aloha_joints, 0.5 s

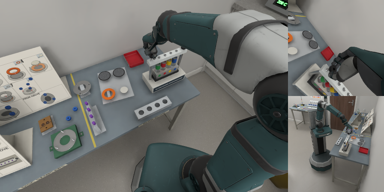R joints -32 5 108 28 -17, 503 278 1031, 13 -13 -98, 70 71 0, 21, tips 15 26 124, 23 62 125, 6 62 125. Torso joints 525. Base. Camera 7 190 1462, 51 13 -85, 25 -97 0
[-0.553, 0.084, 1.891, 0.496, -0.305, 0.22, 0.015, 0.026, 0.124, 0.023, 0.062, 0.125, 0.006, 0.062, 0.125, 0.525, 0.000, 0.000, 0.000]

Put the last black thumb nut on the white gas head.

[-0.558, 0.101, 1.906, 0.473, -0.300, 0.06, 0.015, 0.035, 0.122, 0.023, 0.058, 0.124, 0.006, 0.057, 0.123, 0.525, 0.000, 0.000, 0.000]
